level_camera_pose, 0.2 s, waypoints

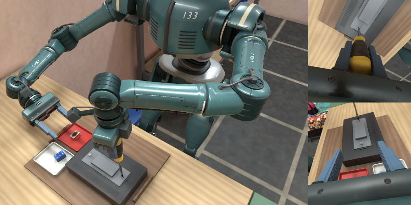R -289 638 501, 77 37 -52, -56 1 -83, 66. L -100 564 374, -1 100 0, 26 0 96, 29. Base. Camera 773, 0 72 69, 100 0 0
R428659375577537448444501417066 L475641344499600500526500596029 B500500500

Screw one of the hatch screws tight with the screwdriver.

L476641344499600500567501574000
